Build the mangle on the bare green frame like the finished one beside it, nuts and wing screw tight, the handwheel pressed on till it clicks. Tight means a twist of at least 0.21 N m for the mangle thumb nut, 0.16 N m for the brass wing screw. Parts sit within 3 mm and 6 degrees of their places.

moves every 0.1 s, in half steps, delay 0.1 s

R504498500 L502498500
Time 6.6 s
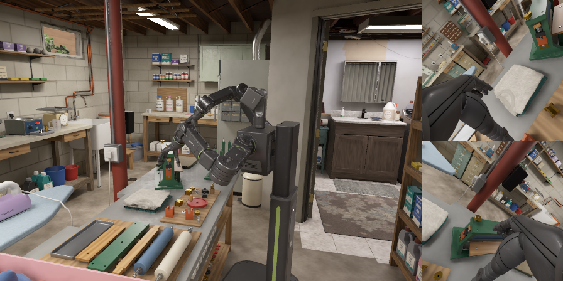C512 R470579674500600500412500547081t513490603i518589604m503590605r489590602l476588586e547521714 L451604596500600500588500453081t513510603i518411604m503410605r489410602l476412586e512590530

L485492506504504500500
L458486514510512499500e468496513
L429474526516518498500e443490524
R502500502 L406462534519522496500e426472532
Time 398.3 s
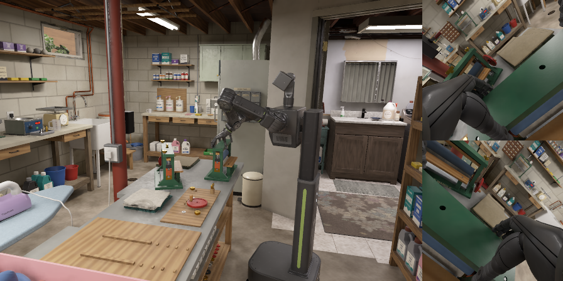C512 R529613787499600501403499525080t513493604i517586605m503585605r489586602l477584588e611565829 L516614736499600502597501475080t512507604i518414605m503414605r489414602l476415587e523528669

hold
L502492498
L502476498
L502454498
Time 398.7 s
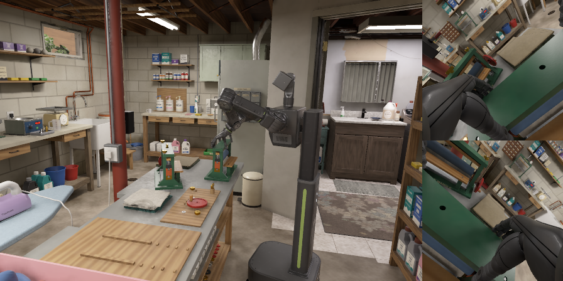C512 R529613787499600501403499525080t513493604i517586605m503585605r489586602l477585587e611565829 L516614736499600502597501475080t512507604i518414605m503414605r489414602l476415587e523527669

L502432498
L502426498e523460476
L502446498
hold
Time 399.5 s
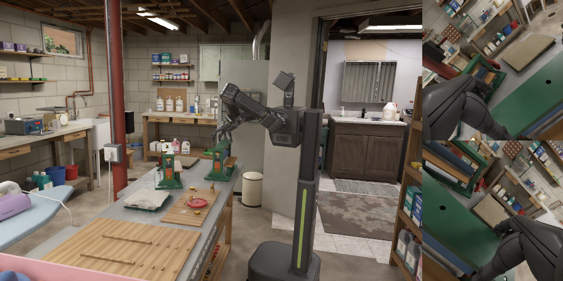C512 R529613787499600501403499525080t513493604i517586605m503585605r489586602l477585587e611565829 L516602736499600502597501475080t512507604i518414605m503414605r489414602l476415587e527521664

Li499500500m501503500
Lt500501500i498499500m500517496r500513500l501504502
Lt500502499i496498499m501539483r500535492l502523504
Lt500503499i496497499m502543464r502550468l506547491
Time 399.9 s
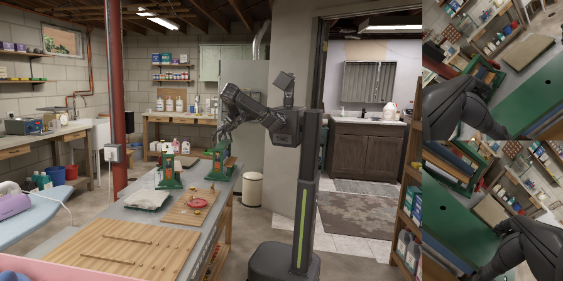C512 R529613787499600501403499525080t513493604i517586605m503585605r489586602l477585587e611565829 L516602736499600502597501475076t512508604i517413605m503426603r489422602l477417589e527521664

Lm502528464r502537456l506547467
Lm501511478r501516464l503527460
Lm500502494r501502483l501506475
Lm500501496l500498491
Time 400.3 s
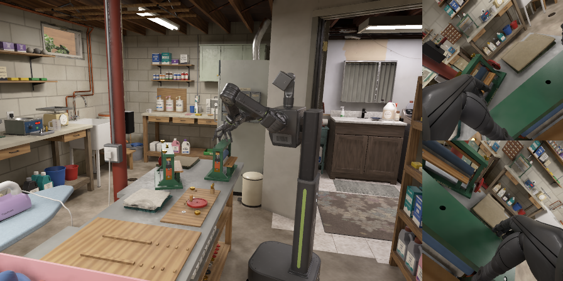C512 R529613787499600501403499525080t513493604i517586605m503585605r489586602l477585587e611565829 L516602736499600502597501475060t512510603i513412604m505463566r491466558l482468556e527521664

L500498498t500495501i499502500r500500498l500499496
R502484500 L477498489505502494500t500491499i499507501
R502468500e496476500 L446498478507506489500t501487495i500512494e481546432
R502444498e496452500 L411504464514512481500t500487488i500510490e474586391
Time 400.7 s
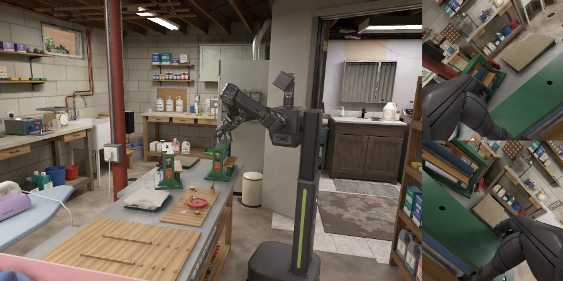C512 R529612787499600501403499525080t513493604i517586605m503585605r489586602l477585587e611565829 L515601736501600502597500474050t512503604i512418606m505463563r491467555l482467550e527521663

R502426498e498450500 L387512448518516478500t500489488i500507488e476614371
R512432519e521468508 L373524432522518478500t500489491i500507490e490614372
R525452549500498502500e550486520 L368536421524520482500t501490496i501510495e504598390
R543472585499498506500 L375548414525520489500t500498500i500501500m500500499
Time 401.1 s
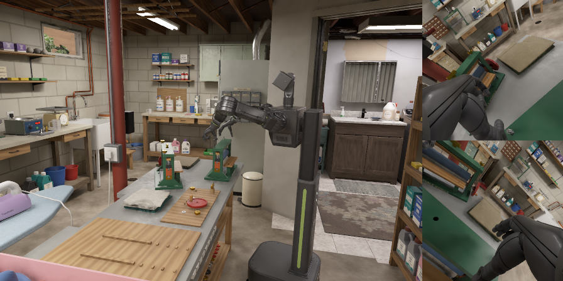C512 R530602788499600501403499524080t513493604i517586605m503585605r489586602l477585587e612559830 L497604728514598511593490465028t513488591i513431593m505463563r491467555l482467550e523536645

R556480613497496508500 L385556409525520495500t500495499i501507498m500500498r500500499l501500499e517584421
R564484630497496508500 L398562400524520501500t500498500i500504499m500500499r501500500l501500500e522578428
R568486636497496508500 L409568392524522505500t500497499i501507497
R569486638499496508500 L422574383521520510500t500503500i500501500m500500501r500500501
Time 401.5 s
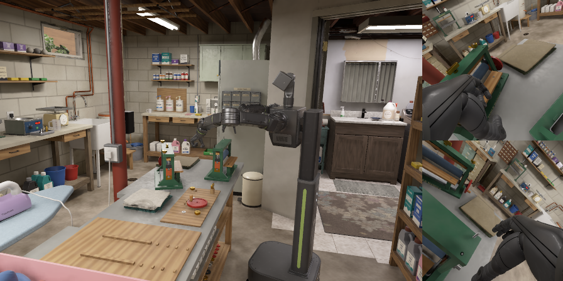C512 R538598806495600500403495522080t513493604i517586605m503585605r489586602l477585587e628559835 L479613715521595522588492453020t513483591i514438591m505463562r492467555l482467550e525549630

R571486641499496510500 L435576378517520514500t500501500i500501500
R571488641497496510500 L450576372512518517500t501495499i501507499m500500499r500499499l500500499
R571488642497496510500 L462574367508518519500t501498500i500499500m500501500r500499500l499500500
R571488642497496510500 L476574365504516521500
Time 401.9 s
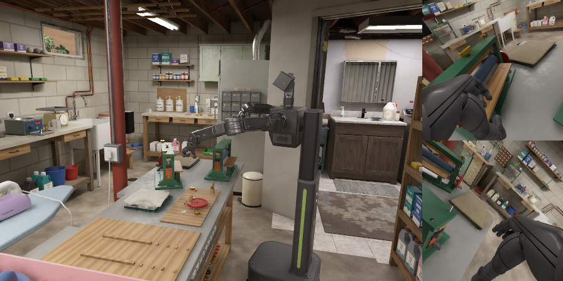C512 R549597829490599498402491520080t513493604i517586605m503585605r489586602l477585587e649560836 L468625695518594529582502443016t514481590i514443591m505463562r492466555l482467550e530560621

R569486642499496510500 L489572362498516520500i499496501m500500501r500500501
R566488636499496510500 L503570362492514519500l501500500
R563488627499496508500 L513568363486512519500l501500500
R555490607499496508500 L525568366480510518500
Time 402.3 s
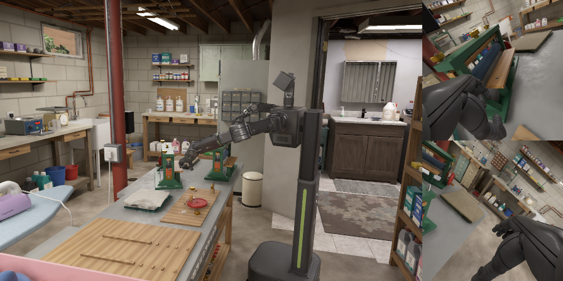C512 R559595851485599496403486518080t513493604i517586605m503585605r489586602l477585587e660561834 L466637673511596527576510436019t514482590i514439592m505464563r492466556l482467550e537567614

R545490585 L533566367476508518500
R530494556 L540564376472506515500
R517496530 L545558386469506511500
L543550404471504507500
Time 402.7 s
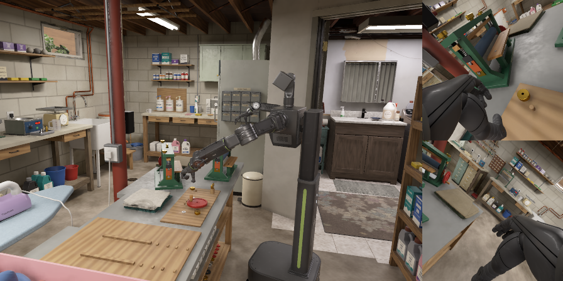C512 R566594864482598495403483516080t513493604i517586605m503585605r489586602l477585587e663561833 L471648652503599515573508432019t514482590i514439592m505463563r492466556l482467550e544568607

L536540425473502505500
L525528450
L515514473490500501500
hold
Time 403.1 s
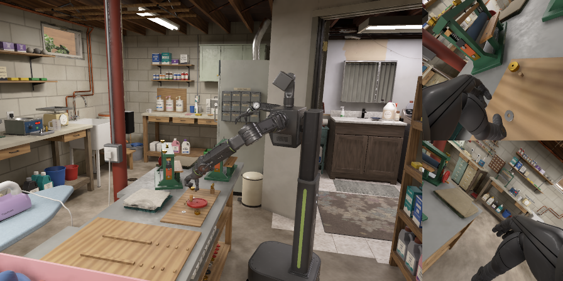C512 R566593865482598496403483516080t513493604i517586605m503585605r489586602l477585587e663561833 L476654641500600502572501431019t514482590i514439592m505463563r492466556l482467550e548567604

hold
R502500500500500502500
hold
hold
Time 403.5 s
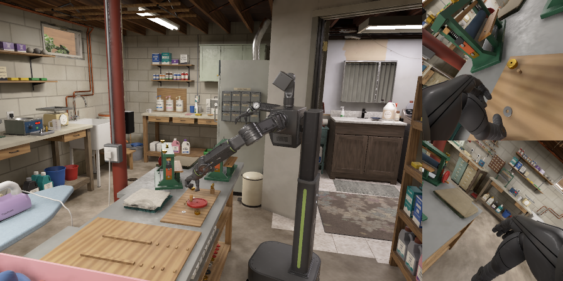C512 R566593865482598495403483516080t513493604i517586605m503585605r489586602l477585587e663561833 L476655639500600500572500431019t514482590i514439592m505463563r492466556l482467550e548567604

hold
R502498498 L500520504
L497542506
L497558506
L500560504
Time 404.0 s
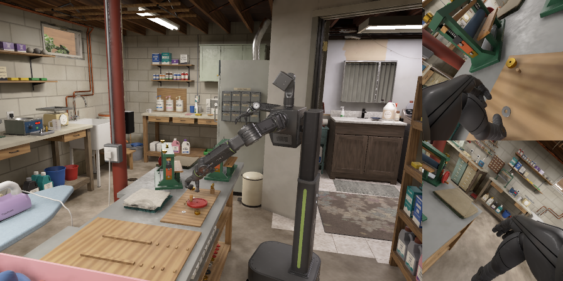C512 R566593865482598495403483516080t513493604i517586605m503585605r489586602l477585587e664562833 L476658640500600500572500430019t514482590i514439592m505463563r492466556l482467550e547568605

L500550500
L502536500
L502520500
hold
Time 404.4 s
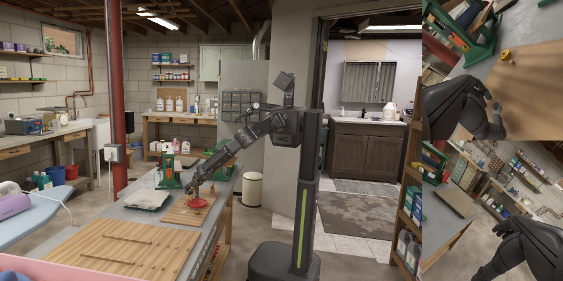C512 R566593865482598495403483516080t513493604i517586605m503585605r489586602l477585587e664562833 L476666640501600500572500430019t514482590i514439592m505463563r492466556l482467550e544572608

hold
hold
hold
Lt500495500i500505500
hold
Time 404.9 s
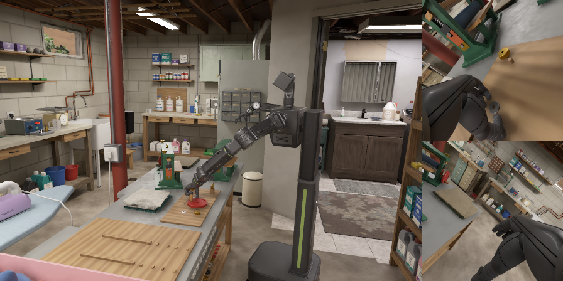C512 R566593865482598495403483516080t513493604i517586605m503585605r489586602l477585587e664562833 L476667640500600500572500431018t514482590i514439591m505463563r492466556l482467550e543573609

hold
Li500504501
Lt500499500i500504501
Lt500498500i500504501
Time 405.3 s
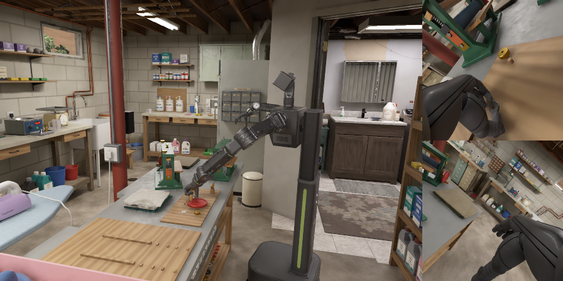C512 R566593865482598495403483516080t513493604i517586605m503585605r489586602l477585587e664562833 L476667641500600500572500431011t514477591i514445591m505463563r492466556l482467550e543573609

L502502498t501497500i501505500
Lt501497500i501505500
L502500498t500501500i500501500
Lt500498498i500503498m500500499r500500499l500500499
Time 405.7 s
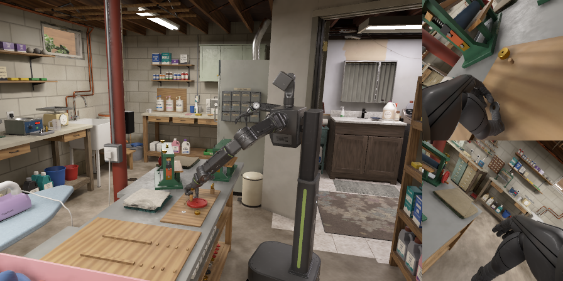C512 R566593865482598495403483516080t513493604i517586605m503585605r489586602l477585587e664561833 L476667641500600500572500431008t515476591i515448592m505463563r492466556l482467550e543573609

Lt500497498i501504498m500500497r500500497l500500498
Lt500495498i501504498
Lm500500497l501500498
Lm500500497r500500498l501500498
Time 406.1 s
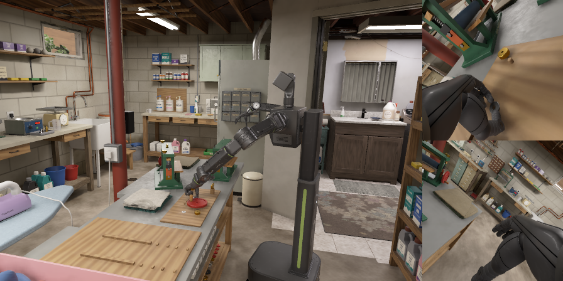C512 R566593865482598495403483516080t513493604i517586605m503585605r489586602l477585587e664562833 L476667640500600500572500431008t515476590i515447591m505463560r492466553l482467548e543573609

Lr500500498
hold
Lm500500497r500500498l500500498
hold
hold
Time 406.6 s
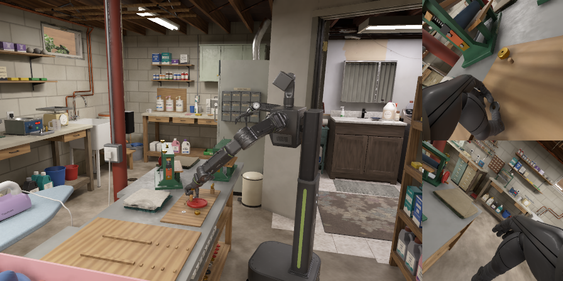C512 R566593865482598495403483516080t513493604i517586605m503585605r489586602l477585587e664562833 L476667640500600500572500431008t515476590i515447591m505463557r492466551l483467546e543573609

L502492498m500499499r499499498l500499499
L502482498
L502464498
L502450498
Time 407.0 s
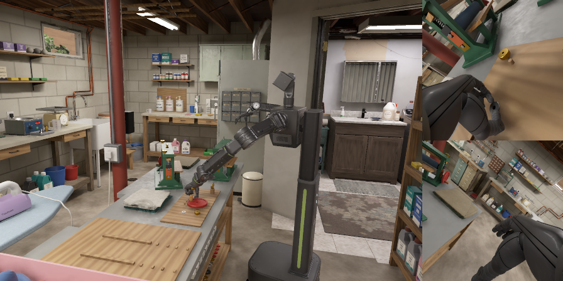C512 R566593865482598495403483516080t513493604i517586605m503585605r489586602l477585587e664562833 L476666640500600500572500431008t515476590i515447591m505463554r492465549l482466544e544572608

L502440500
L502440500
L500456500
hold
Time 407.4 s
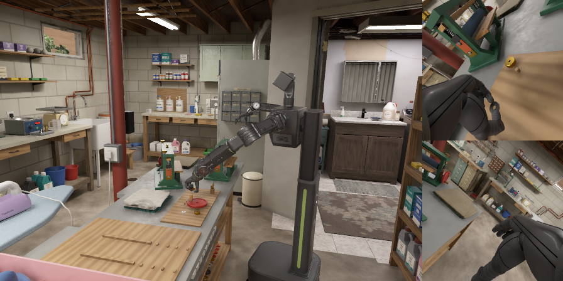C512 R566593865482598495403483516080t513493604i517586605m503585605r489586602l477585587e664562833 L476657640500600500572500431008t515476590i515447592m505462554r491465549l482466544e547568605

hold
L502496500
hold
hold
hold
